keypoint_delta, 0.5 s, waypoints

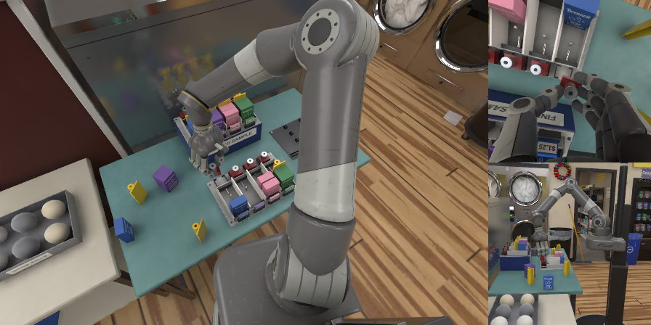R -115 719 473, 6 99 -13, -74 -5 -67, 22, tips 0 -22 176, 30 16 177, 0 23 179, -30 16 177. Base. Head -14 56. Camera 1704, 0 83 56, 100 0 0

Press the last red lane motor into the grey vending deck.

R519546497491500495518501510t500503499i500501500m500493497r500501500 B500500500
